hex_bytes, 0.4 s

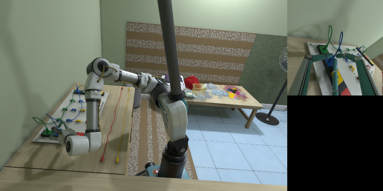R -410 668 740, -61 34 71, 73 -10 67, 11, tips 0 -14 199, 8 5 198, -10 6 199. Base. Camera 732, 4 49 87, 100 -8 0

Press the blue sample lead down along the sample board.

83B8016E7800800800E438007F280080A80780B7F3804802800800800
